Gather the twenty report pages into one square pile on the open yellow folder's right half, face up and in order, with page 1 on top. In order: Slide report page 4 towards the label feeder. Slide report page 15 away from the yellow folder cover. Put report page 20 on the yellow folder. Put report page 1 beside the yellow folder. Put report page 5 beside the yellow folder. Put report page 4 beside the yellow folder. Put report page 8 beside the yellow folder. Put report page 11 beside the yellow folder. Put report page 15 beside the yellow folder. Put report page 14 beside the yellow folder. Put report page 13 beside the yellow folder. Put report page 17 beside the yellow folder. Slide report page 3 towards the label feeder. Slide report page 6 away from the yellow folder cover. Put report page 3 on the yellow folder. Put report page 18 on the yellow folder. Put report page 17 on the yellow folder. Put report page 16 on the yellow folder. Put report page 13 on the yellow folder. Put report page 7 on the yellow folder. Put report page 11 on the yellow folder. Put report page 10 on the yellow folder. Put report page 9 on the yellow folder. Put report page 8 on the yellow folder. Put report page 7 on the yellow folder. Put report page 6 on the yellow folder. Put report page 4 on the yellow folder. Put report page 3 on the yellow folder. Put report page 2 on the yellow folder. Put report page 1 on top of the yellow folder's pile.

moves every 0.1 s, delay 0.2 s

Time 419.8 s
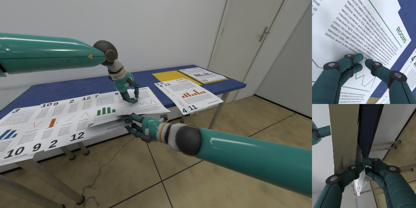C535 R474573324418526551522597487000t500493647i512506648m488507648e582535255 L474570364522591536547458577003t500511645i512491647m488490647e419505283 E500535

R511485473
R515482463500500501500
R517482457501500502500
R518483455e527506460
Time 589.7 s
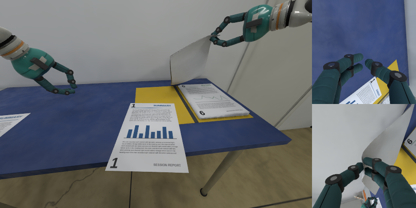C535 R559508371438530573520595477000t500492647i512506648m488506648e619454269 L421547346520588543538453580003t500511645i512490647m488490647e373488253 E500535

R525533472494499495500 L548504518499503501500
R525533473494500495500 L549503520499503501500
R523535474494500495500 L549503520499504501500
R523537477494500495500e504504495 L549503519499504500500
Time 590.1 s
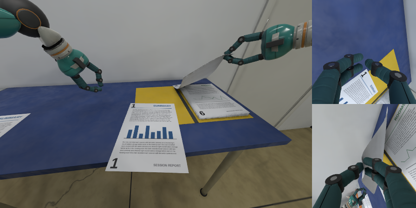C535 R571522359441541569527591469000t500492647i512506648m488506648e625454262 L442549354521589540542455579003t500511645i512490647m488490647e386494267 E500535

R521538478494500495500e501504500 L548503519499503500500
R520538481493500494500e501507501 L549503519499503501500
R518541482493500494500e500511503 L546503518499503501500
R517540485493500494500 L528501511
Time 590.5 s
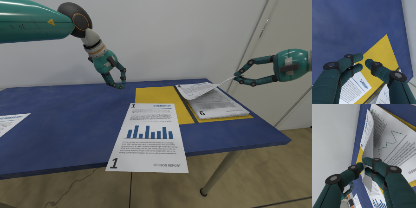C535 R581539348444552565534586461000t500492647i512506648m488506648e627455258 L464550363522590537546457577003t500511645i512490647m488490647e404497280 E500535

R514537488493500494500
R511534490494500494500m500494498e498514505 L499501500
R509528492495500495500
R507517495
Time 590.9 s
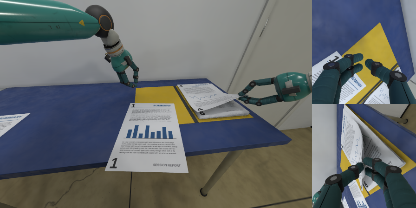C535 R588556342449563559541578452000t500492647i512506648m488506648e627460261 L474550367522591536548458577003t500511645i512490647m488490647e416496286 E500535

R502505499499500499500
hold
hold
hold
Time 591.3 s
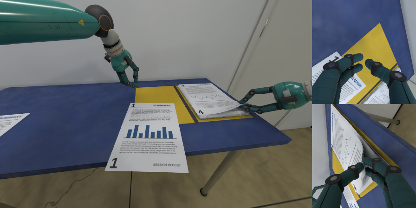C535 R590562340451567556544574449000t500492647i512506648m488506648e626464262 L474550367522591536548458577003t500511645i512490647m488490647e416496286 E500535

hold
hold
L500499499
hold
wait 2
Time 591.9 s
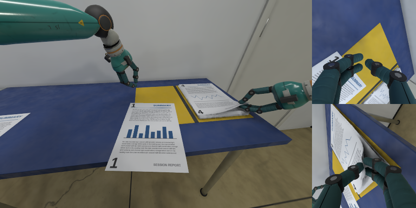C535 R590562340452567556544574449000t500492647i512506648m488506648e626463262 L474550367523591536548458577003t500511645i512490647m488490647e416496286 E500535

R493479506504500503500
R486459512507500507500
R483453515508500507500
R482455516508500507500
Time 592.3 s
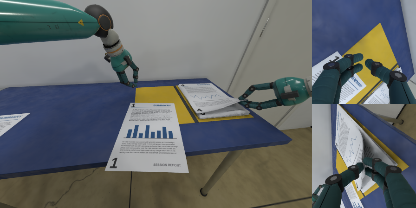C535 R587556342449563559541578452000t500492647i512506648m488506648e627462261 L474550366523591536548458577003t500511645i512490647m488490647e416496286 E500535

R480456519507500507500e500488497
R478457521507500506500e497489502
R476459524507500506500e495492505
R476462525507500506500e494496508
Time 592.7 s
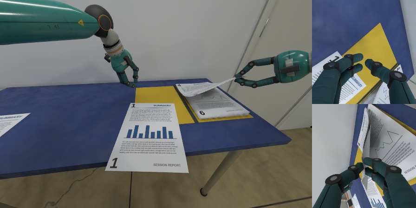C535 R579536350444550566532586462000t500492647i512506648m488506648e628457257 L474550367523591536548458577003t500511645i512490647m488490647e416496286 E500535

R475463527507500506500
R474466529506500505500
R473466531506500505500
R473467530506500505500
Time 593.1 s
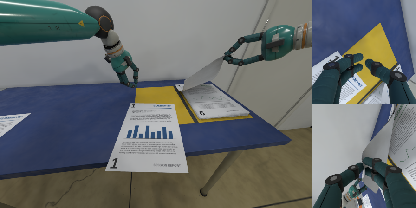C535 R568519361440538570525592471000t500492647i512506648m488506648e626455261 L474551366523591536548458577003t500511645i512490647m488490647e416496286 E500535

R473468531506500505500
R473468531507500506500
R473468530506500506500
R476468528505500505500e479495519
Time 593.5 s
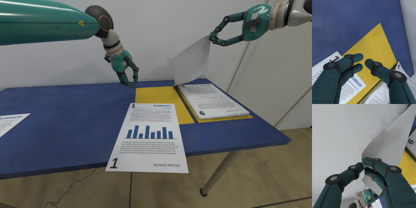C535 R555504375437527573518596479000t500492647i512506648m488506648e619455269 L474551367522591536548458577003t500511645i512490647m488490647e416496286 E500535

R480465523504500503500
R485468515503500502500
R491476507502499501500
R495488502
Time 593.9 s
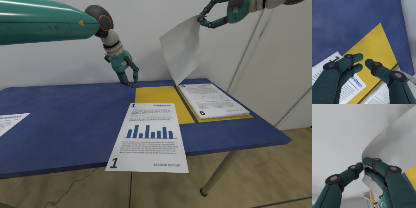C535 R545489386435518574512598486000t500492647i512506648m488506648e610453277 L474550366522591536548458577003t500511645i512490647m488490647e416496286 E500535

R496496499500498500500
R497502497500497500500
R500510494
R505520491499499499500
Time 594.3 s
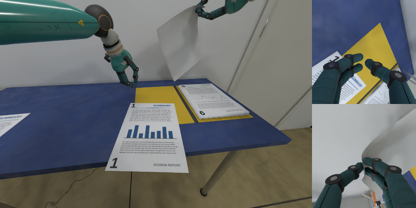C535 R543484387433517572511599487000t500492647i512506648m488506648e608449278 L474550367523591536548458577003t500511645i512490647m488490647e416496286 E500535

R512529485498499498500
R518533479497499497500e516507488
R524534473496500496500e518502484
R526533469495500495500e519499481
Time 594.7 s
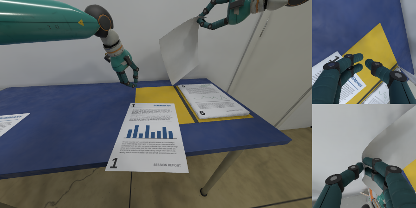C535 R546494382433520571514598485000t500492647i512506648m488506648e611453276 L474550366523591536548458577003t500511645i512490647m488490647e416496286 E500535

R527532468494500495500e518498481
R527533469493499495500e516499482
R528533470494499494500e515499482
R528532471494500494500e513498483
